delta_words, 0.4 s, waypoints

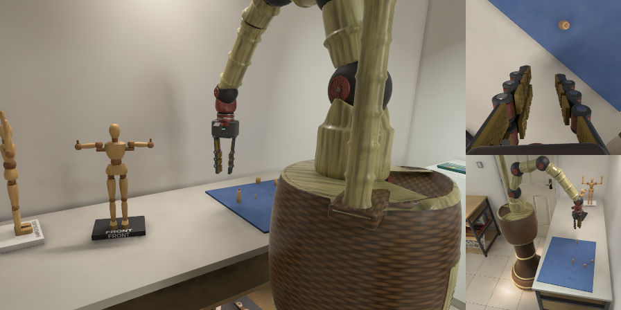R -22 356 1255, 0 100 -1, 96 0 -29, 30. Base. Camera 1341, 1 24 97, 100 -3 0

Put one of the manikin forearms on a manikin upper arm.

R right 58 down 57 away 49 ccw 17 B500500500
